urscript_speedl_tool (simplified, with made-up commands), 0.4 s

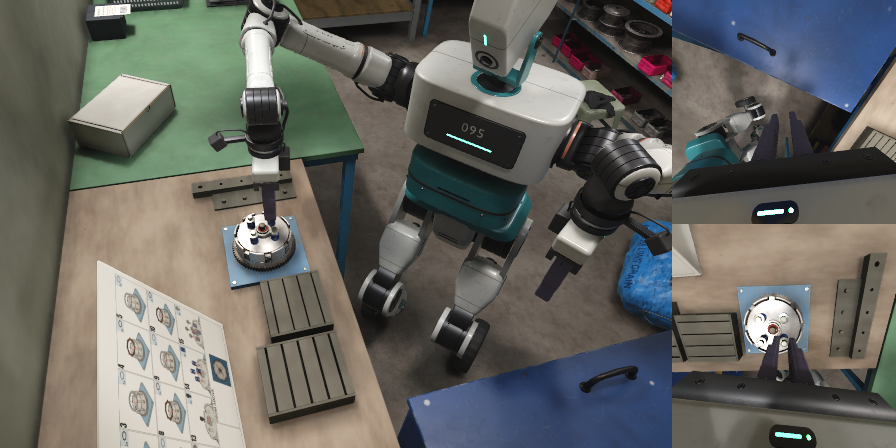R -105 746 702, 0 100 0, -9 0 100, 16. L 382 648 456, 0 100 0, -67 0 -74, 20. Base. Camera 855, 3 74 67, 100 -5 0

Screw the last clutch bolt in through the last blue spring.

right: speedl(in_tool([0.000, 0.000, 0.001, -0.01, -0.01, -2.11]), a=5)
right: rq_move(255)
left: speedl(in_tool([0.000, 0.000, 0.000, 0.00, 0.00, 0.00]), a=5)
left: rq_move(215)
set_base([0.000, 0.000, 0.000])
